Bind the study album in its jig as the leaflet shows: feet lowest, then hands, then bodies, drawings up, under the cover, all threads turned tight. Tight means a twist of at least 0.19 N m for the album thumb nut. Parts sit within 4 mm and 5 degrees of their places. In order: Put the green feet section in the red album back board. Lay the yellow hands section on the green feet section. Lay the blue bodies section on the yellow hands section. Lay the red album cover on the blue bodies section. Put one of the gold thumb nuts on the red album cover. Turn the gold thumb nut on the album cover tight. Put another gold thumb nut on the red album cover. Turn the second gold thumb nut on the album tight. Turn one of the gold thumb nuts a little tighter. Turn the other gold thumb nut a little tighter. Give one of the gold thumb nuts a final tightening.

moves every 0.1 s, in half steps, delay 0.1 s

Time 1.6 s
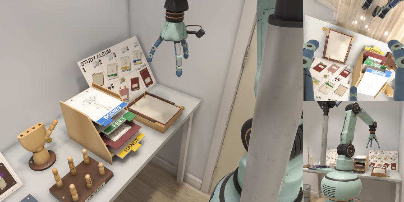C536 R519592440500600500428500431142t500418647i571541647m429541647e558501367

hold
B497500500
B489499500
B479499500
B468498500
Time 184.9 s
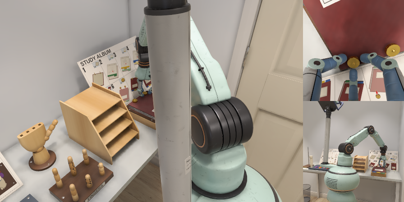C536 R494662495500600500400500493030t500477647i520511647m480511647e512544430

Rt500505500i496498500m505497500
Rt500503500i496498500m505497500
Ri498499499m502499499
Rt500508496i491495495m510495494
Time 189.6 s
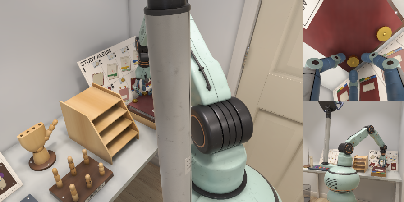C536 R494661494500600500404500529038t500473647i524513647m477513646e512543429

R500504500
hold
R500502500
hold
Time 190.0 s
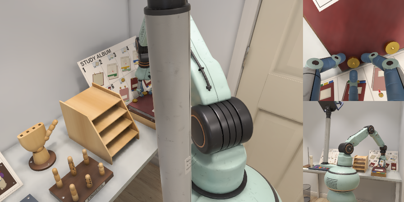C536 R494662494500600500400500501037t500473647i523513646m477513646e512543430

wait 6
Rt500506500i496498500m504498500
hold
Rt500506500i496498500m504498500
Rt500506500i496497500m504498500
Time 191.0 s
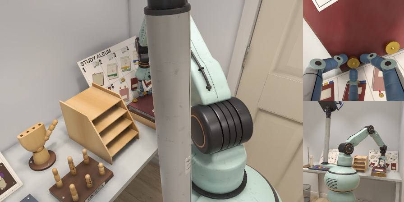C536 R494662494500600500400500502030t500478647i520512647m480512646e512543430

Rt500505500i496497500m504498500
Rt500501500i496497500m504497500
R499502498i499500500m504497500
Rt500505498i495497498m504498498
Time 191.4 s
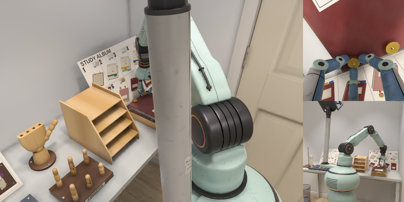C536 R494662494500600500400500502023t500480648i517510647m483510647e512543430

Rt500513495i488493494m511494494
Rt500519491i481489489m518490489
R500502500500506500500t500519491i480488488m520489488
R500502500500518500500
R498502501500526500500i482487488
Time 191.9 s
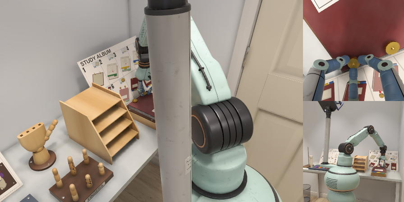C536 R494662494500600500400500503020t500483647i515510646m484509646e512543430

R498502501498530501500t500517492i481488488
R499502498498530501500
R499502498500530500500i479490488m516487489
R499502498500524500500
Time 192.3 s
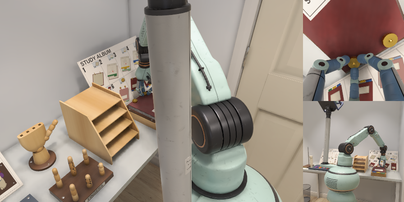C536 R494662494500600500403500524019t500483647i517507646m486511646e512544430

Ri478492488m514485490
hold
Ri477494488m514484490
hold
R499502498500506500500m513483490
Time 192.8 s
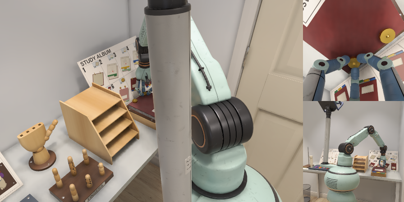C536 R494662494500600500406500534019t500483647i517506646m487512645e512544430

R499502498500514500500
R499502498500520500500i476495488m513482490
R499502498501522502500
R497502500501518502500
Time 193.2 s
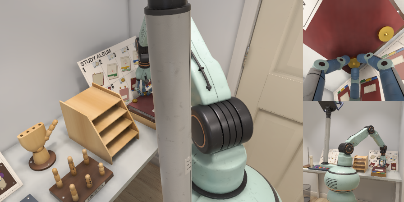C536 R494662494501600500409500542019t500483647i517506646m487512645e512544430

hold
hold
R499502498498514501500t501516492i476495488m514482489
R499502498498526501500
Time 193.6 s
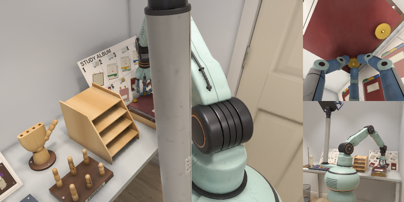C536 R494662494500600500412500548019t500483647i517507646m486511646e512543430

R498502501500530500500
R498502501500532500500
R500502500500532500500
R500502500500530500500
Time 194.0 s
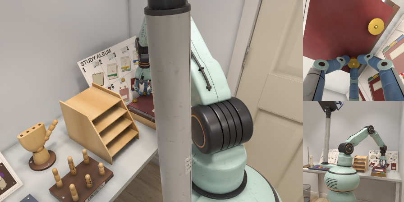C536 R494662494500600500424500565019t500483647i516508646m485510646e512544430

R500502500500518500500t501516492i476496488m514481489
hold
hold
R500502500500514500500
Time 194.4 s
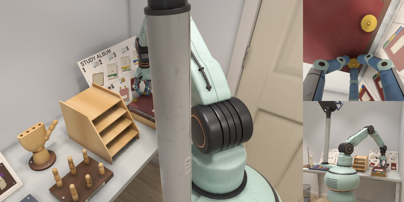C536 R494662494500600500433500575019t500483646i516508646m485510646e512543430

R500502500500526500500
R498502501500532500500
R498502501500530500500
R500502500501520502500t501516492i475498487m513480488
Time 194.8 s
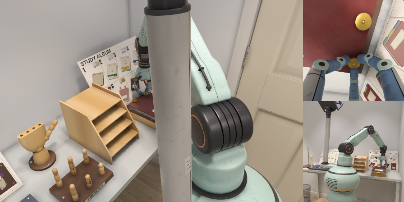C536 R494662494500600500445500584020t500483647i517507646m485511646e512544430

hold
Rt501516492i476500488m514478487
hold
R501500502t501512494i484497492m514485491
R501498502t500504498i494500498m504494498
R501496502t500499500i501500500m499500500
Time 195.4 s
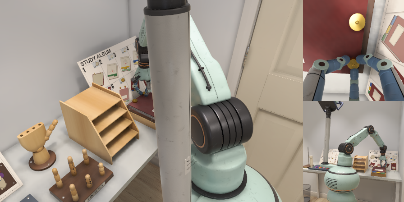C536 R494662494500600500452500588020t500483646i515506645m484512646e512543430

R501494502t500497500i503502500m497501500
R500492500500498500500t500495500i504503500m495502500
R497480497500480500500t500492500i506506500m492502500
R491470487500458500500i505506501m495501500
